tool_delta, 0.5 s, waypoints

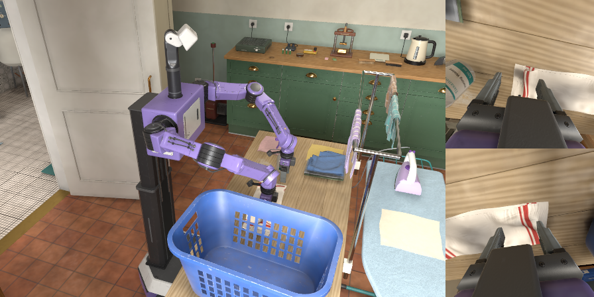R 195 1160 1308, 0 100 0, -34 0 -94, 70. L 319 1157 1587, 1 100 0, -33 0 -94, 76. Base. Camera 2032, 0 53 85, 100 1 0

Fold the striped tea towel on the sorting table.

R427405523500500500505 L500500500 B500500500
